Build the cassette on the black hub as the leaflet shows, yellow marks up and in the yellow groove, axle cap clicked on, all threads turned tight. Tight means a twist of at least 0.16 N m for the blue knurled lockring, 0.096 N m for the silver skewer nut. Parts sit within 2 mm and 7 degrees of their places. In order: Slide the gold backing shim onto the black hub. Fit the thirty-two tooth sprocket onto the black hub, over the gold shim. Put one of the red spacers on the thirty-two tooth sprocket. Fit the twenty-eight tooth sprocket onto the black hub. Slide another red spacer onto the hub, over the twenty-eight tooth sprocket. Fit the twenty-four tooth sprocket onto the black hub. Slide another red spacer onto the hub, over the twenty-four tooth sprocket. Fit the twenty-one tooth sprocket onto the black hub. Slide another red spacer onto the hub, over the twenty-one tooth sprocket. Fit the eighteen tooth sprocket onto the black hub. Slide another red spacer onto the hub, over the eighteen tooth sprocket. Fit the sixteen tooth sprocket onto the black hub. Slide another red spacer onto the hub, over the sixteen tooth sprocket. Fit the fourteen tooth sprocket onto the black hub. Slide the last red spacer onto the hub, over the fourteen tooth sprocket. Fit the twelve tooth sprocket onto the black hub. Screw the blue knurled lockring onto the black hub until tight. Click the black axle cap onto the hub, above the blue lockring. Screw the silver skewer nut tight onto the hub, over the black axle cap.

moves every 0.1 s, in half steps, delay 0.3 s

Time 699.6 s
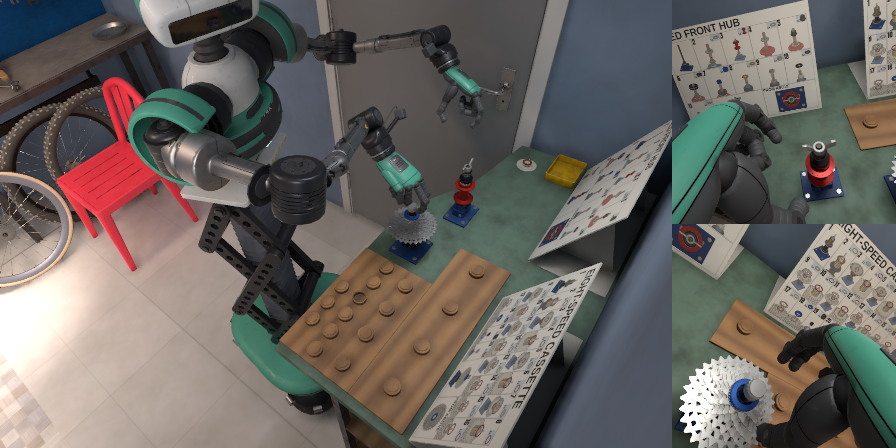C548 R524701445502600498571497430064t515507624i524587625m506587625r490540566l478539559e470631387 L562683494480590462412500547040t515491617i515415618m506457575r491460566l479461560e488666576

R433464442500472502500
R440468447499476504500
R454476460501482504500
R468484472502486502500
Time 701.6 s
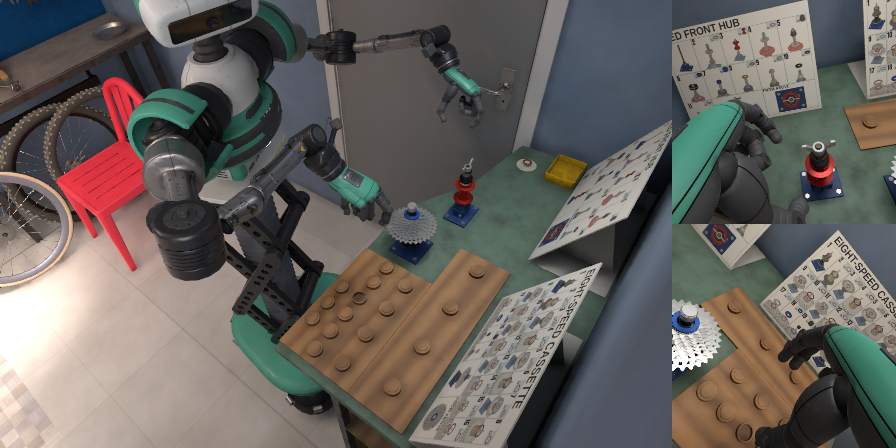C548 R497686423500600500592500462070t515504624i524589625m506589625r490540566l478539559e433624358 L562683494480591462412500547040t515491617i515415618m506457575r491460566l479461560e488666576

hold
hold
hold
hold
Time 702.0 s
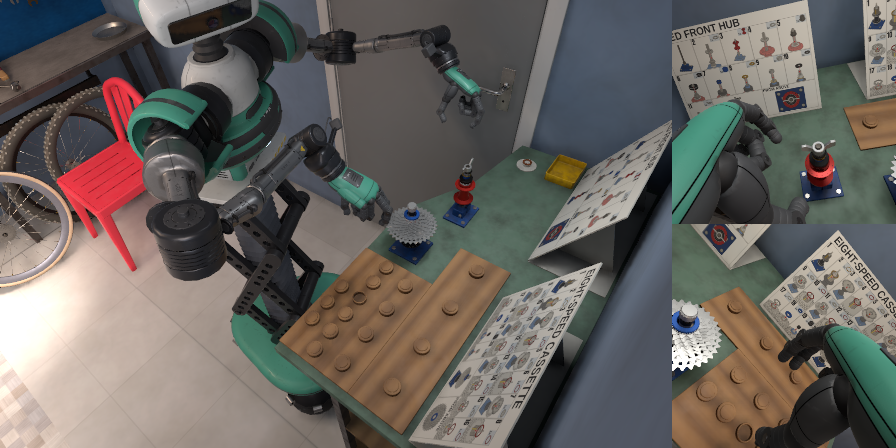C548 R497686423500600500592500462070t515504624i524589625m506589625r490540566l478539559e433624358 L562683494480591462412500547040t515491617i515415618m506457575r491460566l479461560e488666576

done
